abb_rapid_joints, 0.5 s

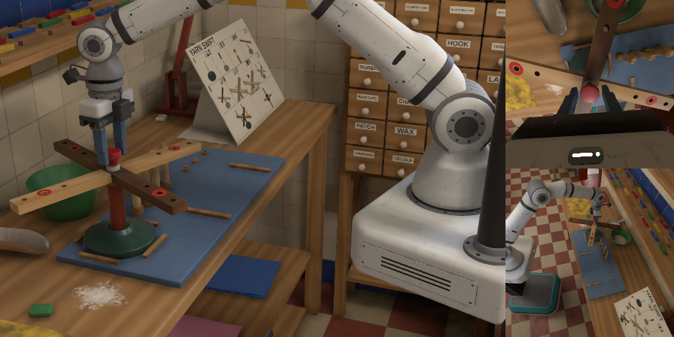R joints -32 45 72 0 63 -159, 613 350 1013, 0 0 -100, 21 -98 0, 45. Torso joints 543. Base. Camera -372 1139 1539, 57 -71 -41, -78 -62 -1
MoveAbsJ [-32.4,44.6,72.3,-0.2,63.2,-159.4], vmax, fine, tool0;
g_MoveTo 45.3;
Set_torso [542.6];
Set_base [0.0,0.0,0.0];

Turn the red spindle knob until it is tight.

MoveAbsJ [-32.3,44.5,72.6,0.2,62.7,-157.7], vmax, fine, tool0;
g_MoveTo 0.0;
Set_base [0.2,0.0,0.0];
